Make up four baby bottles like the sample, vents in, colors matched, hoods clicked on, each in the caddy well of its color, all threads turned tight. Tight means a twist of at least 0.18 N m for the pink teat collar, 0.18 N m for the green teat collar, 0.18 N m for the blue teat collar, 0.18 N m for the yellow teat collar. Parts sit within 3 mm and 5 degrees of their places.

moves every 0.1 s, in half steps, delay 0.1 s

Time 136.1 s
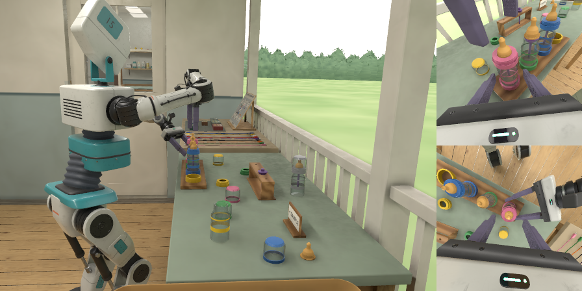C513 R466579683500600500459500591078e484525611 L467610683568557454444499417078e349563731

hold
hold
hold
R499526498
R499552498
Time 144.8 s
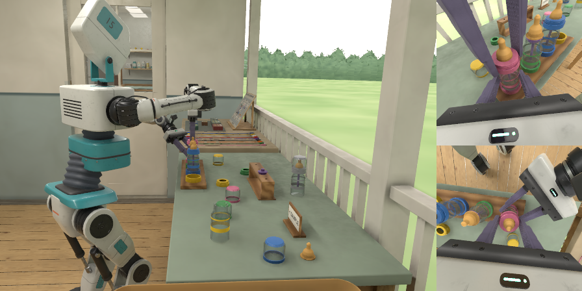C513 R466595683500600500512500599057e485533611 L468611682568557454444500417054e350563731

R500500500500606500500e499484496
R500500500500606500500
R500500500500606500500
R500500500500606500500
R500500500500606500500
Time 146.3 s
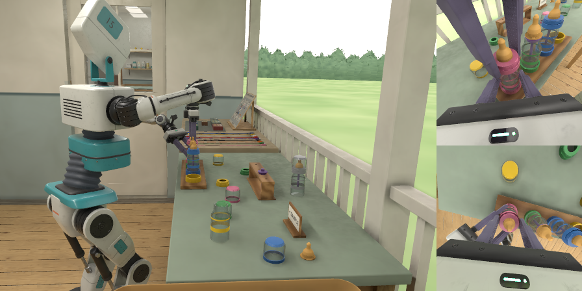C513 R466596683500600500502500400057e484524610 L468611682567557453443500418054e350563731

R498500501500606500500
R501500502500586500500
R501500502500560500500
R502500499500538500504
R501500502502528499504
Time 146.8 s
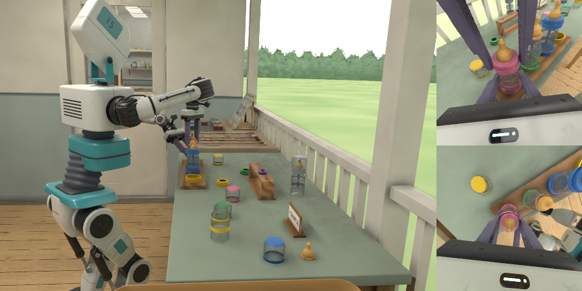C513 R466596683500600500441500419058e483523610 L468611682567557453443500418054e350564731

R502500499500522500500
R502500501500518500500
hold
hold
hold
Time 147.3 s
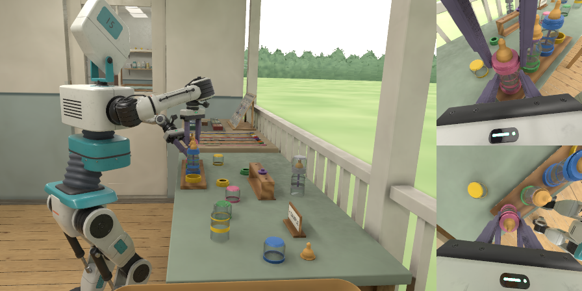C513 R466596683500600500432500426057e483522610 L468611682567557453443500418054e350564731

hold
R501500502502504499513 L502500499500498500524
hold
R499500498
hold
L500500500
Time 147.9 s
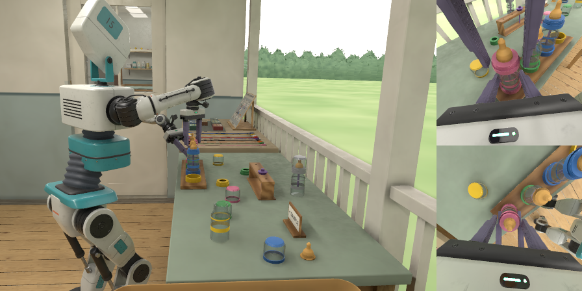C513 R466596683500600500431500427070e483522610 L468610682568558454444500417067e350563731

hold
R500488500 L488494510
R500464500 L471484521
R498436501500500500508 L459466529500498500500
R498412501 L454446533500494500500
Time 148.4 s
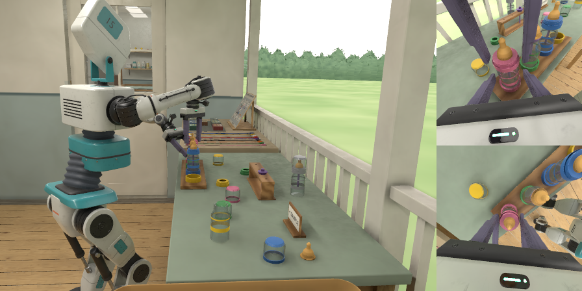C513 R466591683500600500431500428070e483519610 L464608685568558454444500417078e344561733

R520422492498494501500 L463424524500488500500e453444518
R556456479498488501500 L484404509500482500500
R584492466500482500500 L501394491500478500500
R595512463500480500500e523512458 L505394482500476500500
R595520463500480500500 L503400468498476501500
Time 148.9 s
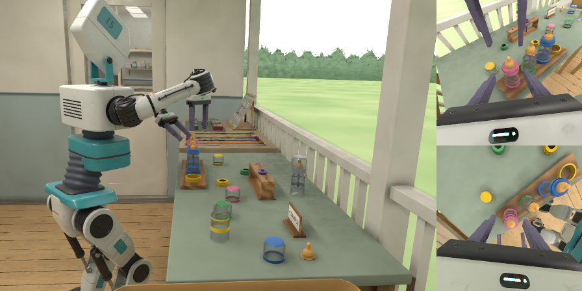C513 R479578678500600500439500421078e485517602 L458584688574557466458501409078e337544736

R593524463499480498500 L502410451498476501500
R593528463499480498500 L502440432501478502500
R593532463500480500500 L503482415501478502500
R592534466500482500500 L503526415498476501500
R590538466499482498500 L503562426498474499500
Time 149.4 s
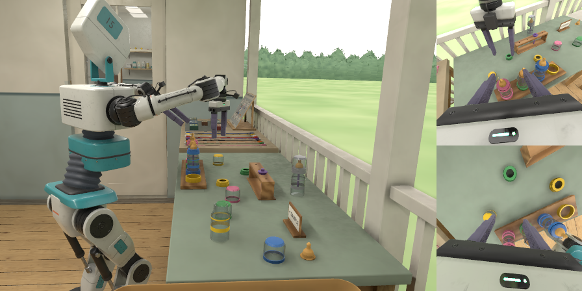C513 R505585668499600500455500411078e490524595 L459569671580558483479501402078e352534732

R586542467501480498500 L501584443498476499500
R584546468501480498500 L500596458499476498500
R582552469499480498500 L500602473499476498500e561574467
R577560470499480498500 L501604483500476500500e550574466
R560566477499482498500 L517596495500480500500e539568465
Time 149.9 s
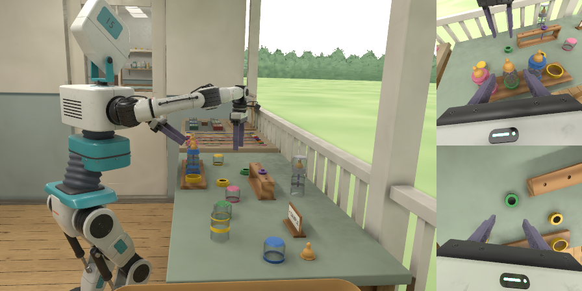C513 R528598659499600500472500404078e491533594 L459594658582557501502500400078e371553723

R538568486499488498500 L547578502500488500500e532550467
R517560495501494498500 L559556507500494500500
R506548498 L550534506
R500534500 L532514503
R499524502500500500500 L513504502
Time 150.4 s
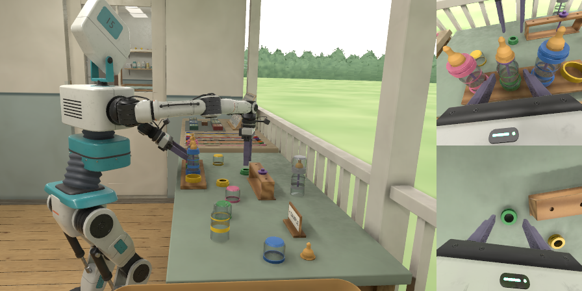C513 R535614656500600500480500402078e492540595 L470610659582557509511500401078e377561716

R501514502
hold
hold
R496522501
R494542502
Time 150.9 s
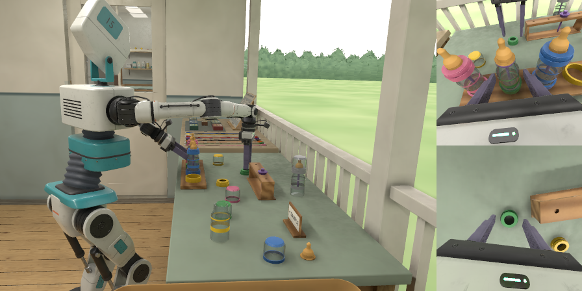C513 R535617657500600500480500402078e492541595 L471611659582557508510500401078e377561717

R494542500
R498528501
R500514500
hold
R500500500
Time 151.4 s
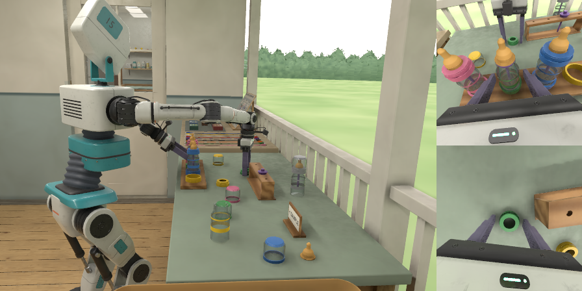C513 R534625657500600500480500402078e492544596 L471610659582557508510500401078e377561717

R500500500500500500460
R500500500500500500460
R500500500500500500460
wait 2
R500500500500500500460
R500500500500500500490
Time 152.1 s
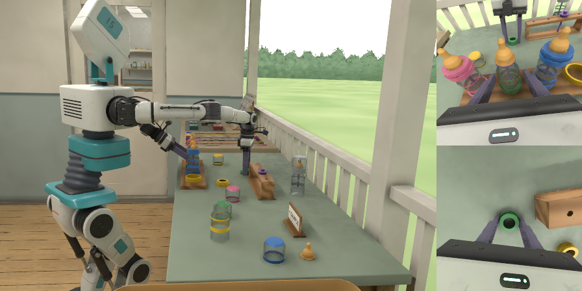C513 R534625657500600500480500402057e492544596 L471610659582557508510500401078e377561717

R500500500500500500490
R500500500500500500490
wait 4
R500484500
R500472500500492500500
R500478500500458500500
R500494500500422500500
R500500500500404500500
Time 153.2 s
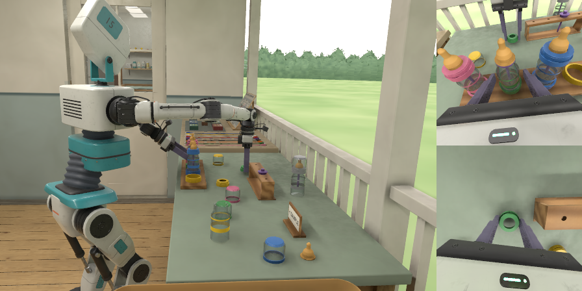C513 R534621657500600500511500401057e492543595 L471610659582557508510500401078e377561717

R500500500500402500500
R500500500500402500500
R498496501500406500500e499492502
R492476500500434500500
R482450501500462500500
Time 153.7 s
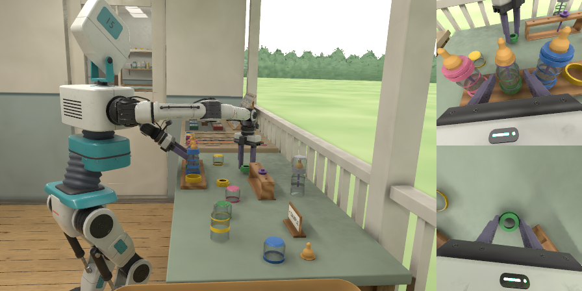C513 R533619657500600500581500441057e492541594 L471611659582557508510500401078e377561717

R465428500500470500500
R448416499500466500500
R435414501499464502500
R425420502499464502500
R419426502499464502500
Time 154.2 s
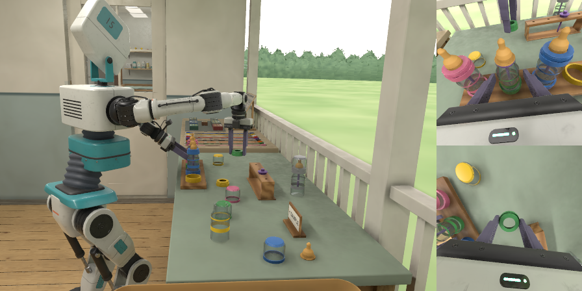C513 R519598657501600500595499470057e493531586 L471610659582557508510500401078e377561717

R416430500499464502500
R413434502499462502500
R409440503499462502500
R405444504499464502500
R403448504499464502500
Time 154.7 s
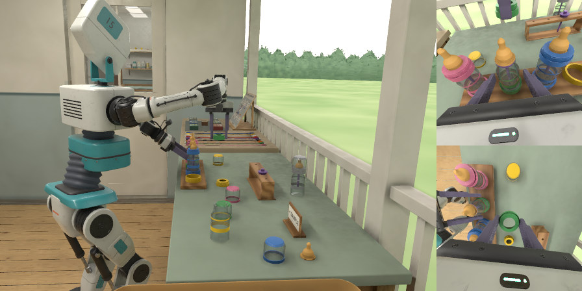C513 R495580658500600500600500505057e491524583 L471611659582557508510500401078e377561717

R401452503500462500500
R401458503500464500500e490470514
R411472502499468502500
R428490503499474502500
R459514502499486502500
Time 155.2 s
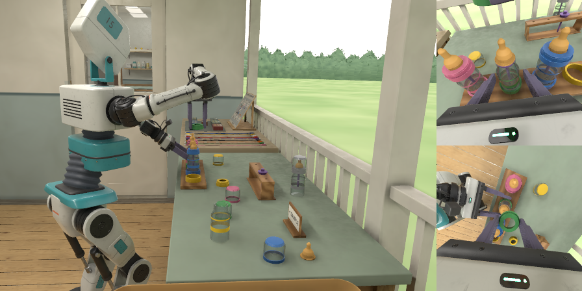C513 R471571658501600500593499536057e489518587 L471610659582557508510500401078e377561717

R485528500501496502500
R498528501
R500520500
R500512500
hold
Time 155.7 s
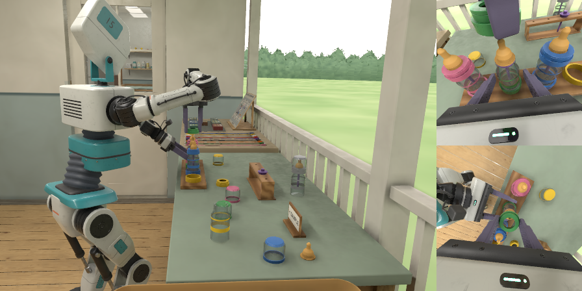C513 R469577658500600500593500538057e490521587 L471611659582557508510500401078e377561717

hold
R500500500500498500500
hold
hold
R501526502
R501552502
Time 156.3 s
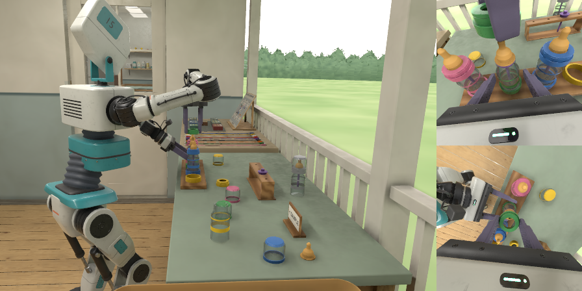C513 R469578658500600500592500539057e490522587 L471610659582557508510500401078e377561717

R501564502
R500558500
R500544500
R500530500
R500518500e500500500
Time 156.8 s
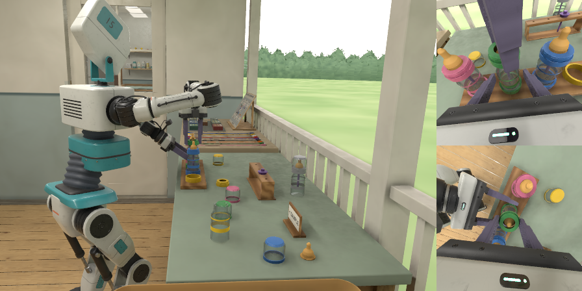C513 R469592659500600500592500539057e492528587 L471610659582557508510500401078e377561717

R500512500500508500500
R500506500500546500500
R500504500500586500500
R500504500500604500500
R500504500500608500500e498488499
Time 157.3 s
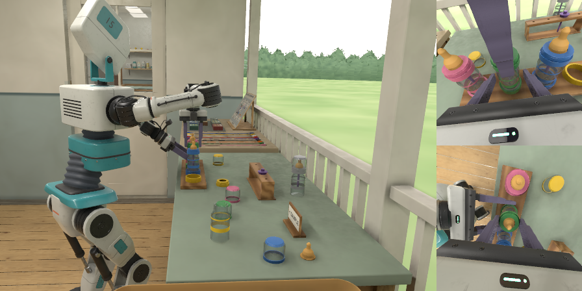C513 R469594659500600500600500497057e492526587 L471610659582557508510500401078e377561717

R500504500500608500500
R500504500500608500500
R500504500500608500500
R500504500500608500500e496486499
R500504500500608500500
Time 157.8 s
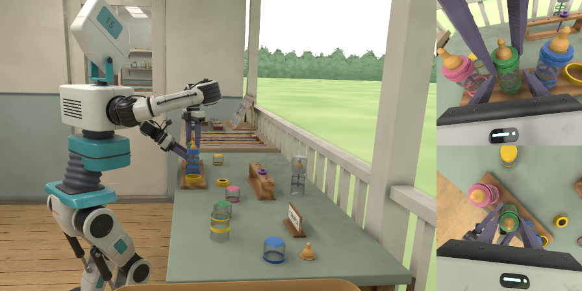C513 R469594659500600500550500413057e491523587 L471611659582557508510500401078e377561717

R500504500500608500500
R500504500500608500500
R500504500500608500500e496486501
R500504500500608500500
R500504500500602500500
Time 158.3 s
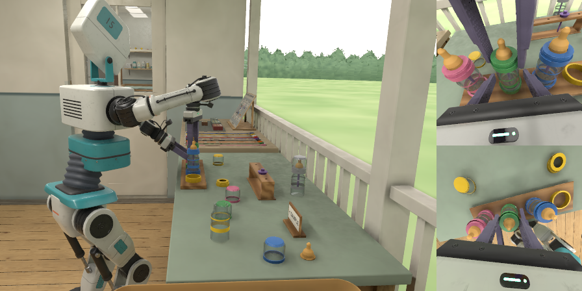C513 R469594659500600500453500412057e490520587 L471610659582557508510500401078e377561717

R500504500500564500500
hold
hold
hold
R500504500500502500513
hold
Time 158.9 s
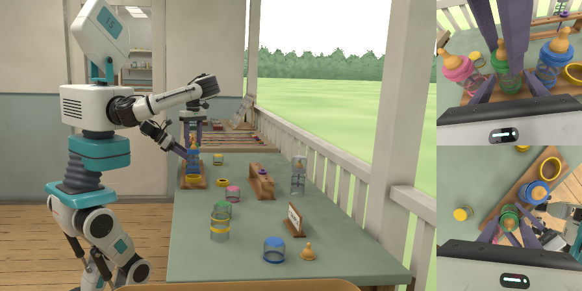C513 R469594659500600500424500435057e489519587 L471610659582557508510500401078e377561717

hold
hold
hold
hold
R500500500500476500500
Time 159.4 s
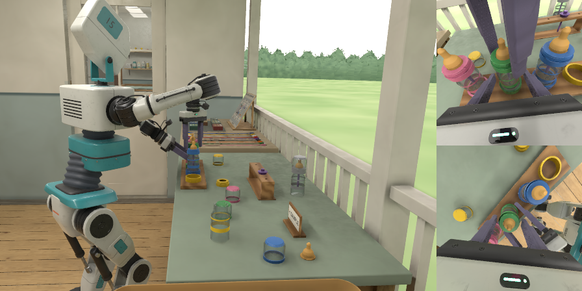C513 R469595659500600500423500436070e489519587 L471611659582557508510500401078e377561717

R500500500500434500500e502506499
R500500500500406500500
R500498500500396500500
R500498500500394500500
R500500500500396500500e502508499
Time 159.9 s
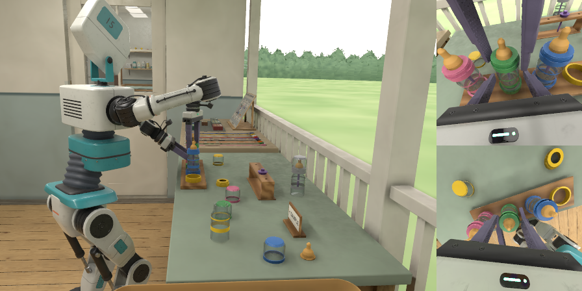C513 R469595659500600500485500401070e490522587 L471610659582557508510500401078e377561717

R500500500500396500500
R500500500500396500500
R500500500500396500500
R500500500500396500500e501506504
R500500500500396500500
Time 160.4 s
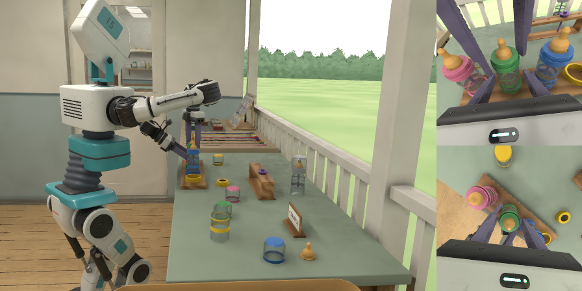C513 R469595659500600500574500433070e491525587 L471610659582557508510500401078e377561717

R500500500500396500500
R500500500500396500500
R500500500500396500500
R500500500500396500500e502508499
R500500500500394500500
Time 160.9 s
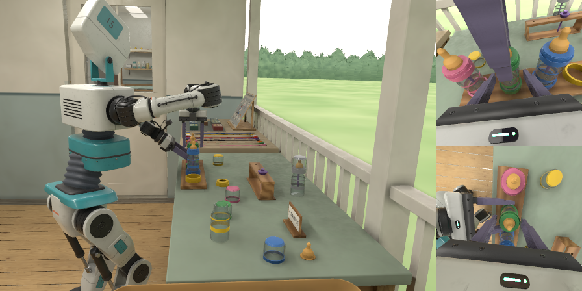C513 R469595659500600500597500525070e492528587 L471611659582557508510500401078e377561717

R500500500500394500500
R502500499500396500500e501506502
R500500500500396500500
R500500500500396500500
R500500500498396501500
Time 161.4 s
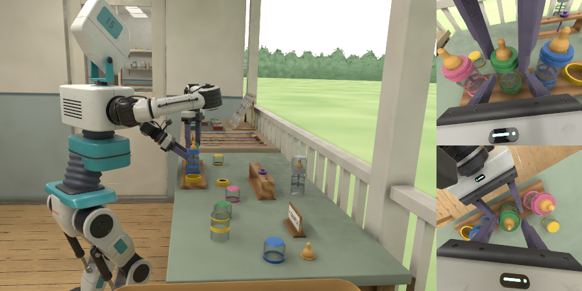C513 R469595659500600500531500595070e492530587 L471610659582557508510500401078e377561717

R500500500498396501500e501504502
R500500500500396500500
R500498500500396500500
R500500500500396500500
R500500500500396500500e501504502
